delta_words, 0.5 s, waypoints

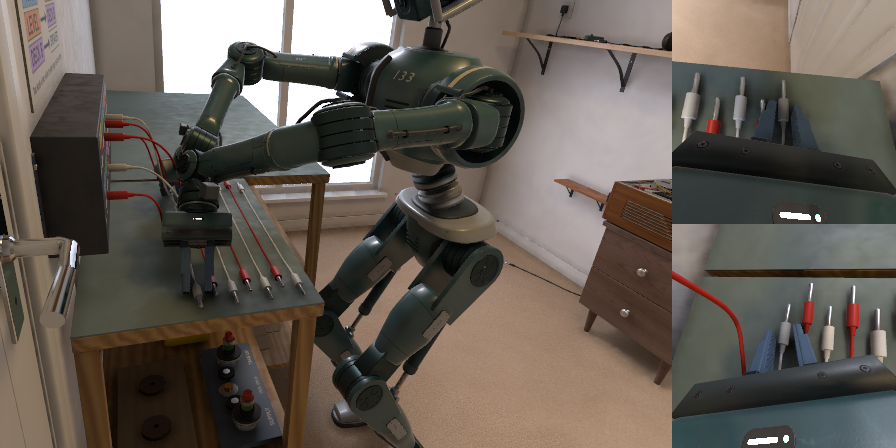R -345 432 1072, -46 71 53, 76 1 65, 26. L -180 432 669, 16 71 -69, -97 0 -23, 22. Base. Camera 448, 4 41 91, 99 -11 0

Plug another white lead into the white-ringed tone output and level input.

R down 1 tipaway 0 close 7 L down 1 cw 1 close 3 B500500500
